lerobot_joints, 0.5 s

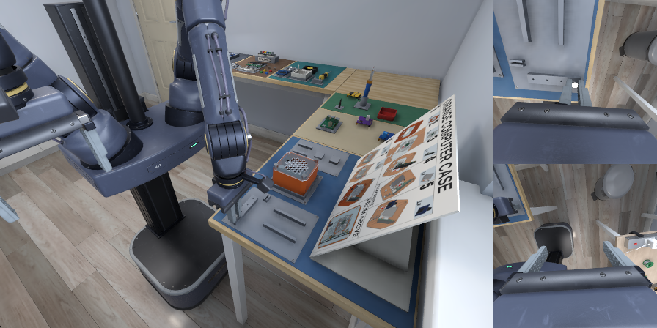R joints 5 1 2 108 -21 72 4, 363 -300 273, 0 0 -100, 0 -100 0, 110. L joints -41 63 -15 89 -6 40 41, 450 -54 27, 0 0 -100, 6 -100 0, 11. Torso joints 532. Base. Camera 716 -312 484, -50 60 -62, 78 62 -4
{"right_j1.pos": 5.2, "right_j2.pos": 0.9, "right_j3.pos": 2.0, "right_j4.pos": 107.5, "right_j5.pos": -21.2, "right_j6.pos": 71.7, "right_j7.pos": 3.6, "right_grip.pos": 100, "left_j1.pos": -40.7, "left_j2.pos": 63.0, "left_j3.pos": -14.6, "left_j4.pos": 88.7, "left_j5.pos": -6.2, "left_j6.pos": 40.1, "left_j7.pos": 41.1, "left_grip.pos": 10, "t1.pos": 531.8, "forward.pos": 0.0, "left.pos": 0.0, "turn_left.pos": 0.0}

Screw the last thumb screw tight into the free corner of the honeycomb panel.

{"right_j1.pos": 5.2, "right_j2.pos": 0.9, "right_j3.pos": 2.0, "right_j4.pos": 107.5, "right_j5.pos": -21.2, "right_j6.pos": 71.7, "right_j7.pos": 3.6, "right_grip.pos": 100, "left_j1.pos": -43.8, "left_j2.pos": 56.2, "left_j3.pos": -22.7, "left_j4.pos": 93.7, "left_j5.pos": 1.4, "left_j6.pos": 42.4, "left_j7.pos": 60.0, "left_grip.pos": 6, "t1.pos": 531.8, "forward.pos": 0.0, "left.pos": 0.0, "turn_left.pos": 0.0}
